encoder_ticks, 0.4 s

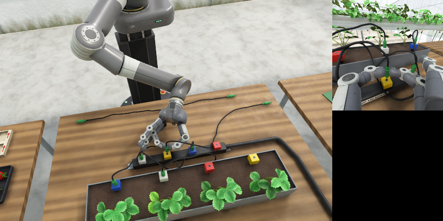R joints 40 95 51 111 42 -122 79, 706 -51 913, 84 -49 -22, -50 -86 -1, 6, tips 0 -16 158, 30 93 177, 0 13 161, -30 93 177. Torso joints 873. Base. Camera 1091 -137 1621, -61 15 -78, 30 95 -5
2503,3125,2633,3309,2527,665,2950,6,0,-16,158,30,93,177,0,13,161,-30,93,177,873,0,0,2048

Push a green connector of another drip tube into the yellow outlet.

2496,3139,2624,3293,2519,668,2956,0,0,-6,153,30,94,176,0,-4,151,-30,94,176,873,0,0,2048
